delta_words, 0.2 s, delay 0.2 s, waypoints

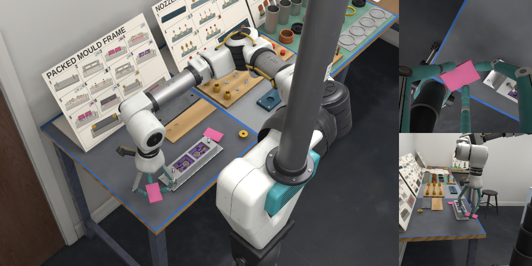R -134 1305 846, -2 100 4, 67 -2 74, 40, tips 0 -25 200, 21 13 199, -26 15 200. Base. Camera 2182, 0 78 63, 100 -1 0

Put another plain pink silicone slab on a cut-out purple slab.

R right 61 up 29 away 80 tipaway 6 cw 39 tipright 1 close 15t500506499i495497499m508493498 B500500500
